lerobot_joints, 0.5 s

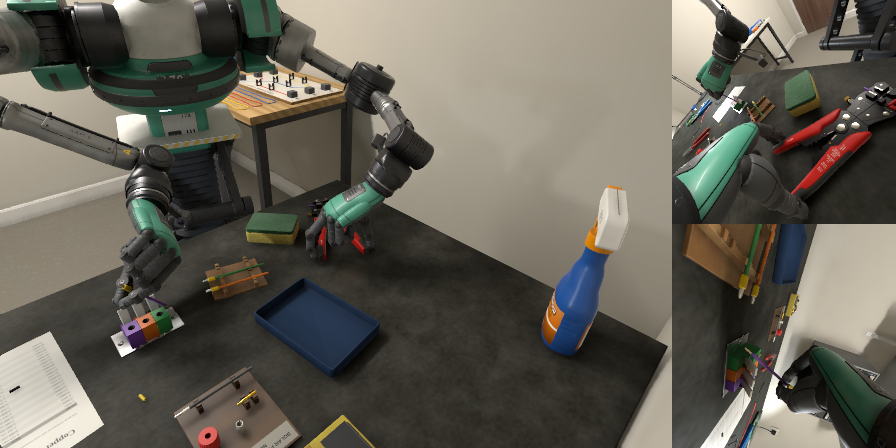R joints 106 30 -126 111 13 -83 48, 576 -156 83, 53 -73 -43, 81 59 0, 0, tips 16 47 123, 16 58 124, 7 44 64, -10 43 56, -22 42 51. L joints 62 45 -56 76 102 -83 -83, 519 206 17, 1 -3 -100, 23 97 -2, 94, tips 15 8 124, 23 -102 125, 6 -101 125, -10 -40 66, -21 -39 59. Torso joints 223. Base. Camera 1059 -67 457, -76 36 -54, 43 90 0
{"right_j1.pos": 105.9, "right_j2.pos": 30.3, "right_j3.pos": -125.7, "right_j4.pos": 111.0, "right_j5.pos": 13.4, "right_j6.pos": -83.4, "right_j7.pos": 47.6, "right_grip.pos": 0, "right_thumb_x.pos": 15.7, "right_thumb_y.pos": 46.9, "right_thumb_z.pos": 122.5, "right_index_x.pos": 16.0, "right_index_y.pos": 57.5, "right_index_z.pos": 124.4, "right_middle_x.pos": 6.9, "right_middle_y.pos": 44.5, "right_middle_z.pos": 63.7, "right_ring_x.pos": -10.0, "right_ring_y.pos": 42.5, "right_ring_z.pos": 56.4, "right_little_x.pos": -22.0, "right_little_y.pos": 41.6, "right_little_z.pos": 51.2, "left_j1.pos": 62.3, "left_j2.pos": 45.3, "left_j3.pos": -55.7, "left_j4.pos": 75.6, "left_j5.pos": 102.5, "left_j6.pos": -83.4, "left_j7.pos": -83.0, "left_grip.pos": 98, "left_thumb_x.pos": 15.2, "left_thumb_y.pos": 7.9, "left_thumb_z.pos": 124.1, "left_index_x.pos": 23.2, "left_index_y.pos": -101.5, "left_index_z.pos": 125.1, "left_middle_x.pos": 6.1, "left_middle_y.pos": -101.4, "left_middle_z.pos": 125.3, "left_ring_x.pos": -9.6, "left_ring_y.pos": -40.0, "left_ring_z.pos": 65.7, "left_little_x.pos": -20.9, "left_little_y.pos": -39.1, "left_little_z.pos": 59.4, "t1.pos": 223.5, "forward.pos": 0.0, "left.pos": 0.0, "turn_left.pos": 0.0}

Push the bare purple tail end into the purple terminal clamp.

{"right_j1.pos": 105.3, "right_j2.pos": 30.1, "right_j3.pos": -125.9, "right_j4.pos": 110.6, "right_j5.pos": 12.9, "right_j6.pos": -83.2, "right_j7.pos": 48.0, "right_grip.pos": 0, "right_thumb_x.pos": 15.0, "right_thumb_y.pos": 43.4, "right_thumb_z.pos": 124.7, "right_index_x.pos": 16.0, "right_index_y.pos": 54.9, "right_index_z.pos": 125.7, "right_middle_x.pos": 6.1, "right_middle_y.pos": 43.4, "right_middle_z.pos": 73.9, "right_ring_x.pos": -9.9, "right_ring_y.pos": 40.7, "right_ring_z.pos": 65.9, "right_little_x.pos": -21.4, "right_little_y.pos": 38.9, "right_little_z.pos": 59.4, "left_j1.pos": 62.3, "left_j2.pos": 45.3, "left_j3.pos": -55.7, "left_j4.pos": 75.5, "left_j5.pos": 102.5, "left_j6.pos": -83.4, "left_j7.pos": -83.1, "left_grip.pos": 98, "left_thumb_x.pos": 15.1, "left_thumb_y.pos": 7.6, "left_thumb_z.pos": 124.2, "left_index_x.pos": 23.3, "left_index_y.pos": -101.6, "left_index_z.pos": 125.1, "left_middle_x.pos": 6.2, "left_middle_y.pos": -101.8, "left_middle_z.pos": 125.3, "left_ring_x.pos": -9.7, "left_ring_y.pos": -40.0, "left_ring_z.pos": 65.7, "left_little_x.pos": -21.5, "left_little_y.pos": -39.2, "left_little_z.pos": 59.0, "t1.pos": 223.5, "forward.pos": 0.1, "left.pos": 0.0, "turn_left.pos": 0.0}
